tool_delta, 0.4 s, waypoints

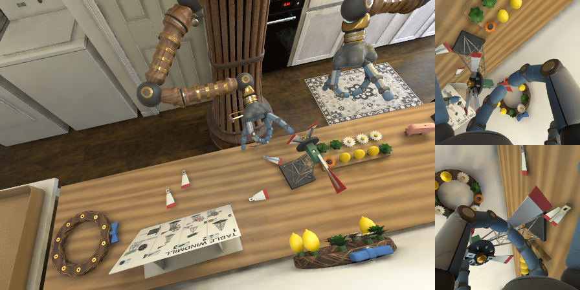R 140 787 416, 28 42 -86, 70 53 48, 7, tips 0 -13 163, 133 0 166, 0 14 163, -133 0 166. L 433 604 493, 12 77 -63, 97 3 23, 13, tips 0 16 163, 146 0 157, 0 -16 163, -146 0 158. Base. Camera 1754, -8 88 46, 100 9 0

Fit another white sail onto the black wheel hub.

R415537512528468478493t500504497i500500500m499493495r500500500 L500500500500500500499t500499500m500500500r501500501 B500500500
